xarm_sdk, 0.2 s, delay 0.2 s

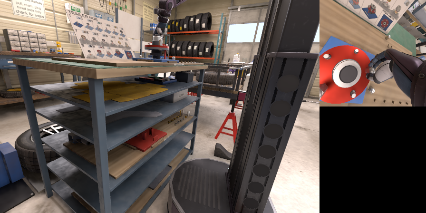R 442 -228 979, -31 20 -93, 77 -51 -37, 17, tips 12 25 104, 20 54 105, 5 55 105, -9 33 51, -18 33 46. Base. Camera 131 707 891, 28 -91 -30, -95 -31 5
arm.set_servo_cartesian([442.2, -227.6, 978.5, -158.2, 0.2, 56.5])
arm.set_gripper_position(176)
arm.move_thumb(12.5, 25.1, 103.9)
arm.move_index(19.5, 54.0, 104.7)
arm.move_middle(5.2, 54.8, 104.9)
arm.move_ring(-8.6, 33.3, 51.3)
arm.move_little(-18.1, 33.3, 46.5)
base.move(0.0, 0.0, 0.0)

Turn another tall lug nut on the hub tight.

arm.set_servo_cartesian([441.8, -228.2, 979.1, -158.3, -0.2, 2.5])
arm.set_gripper_position(20)
arm.move_thumb(13.5, 32.2, 101.9)
arm.move_index(19.5, 51.5, 103.7)
arm.move_middle(5.3, 50.9, 103.5)
arm.move_ring(-8.5, 33.3, 49.9)
arm.move_little(-18.1, 33.4, 45.4)
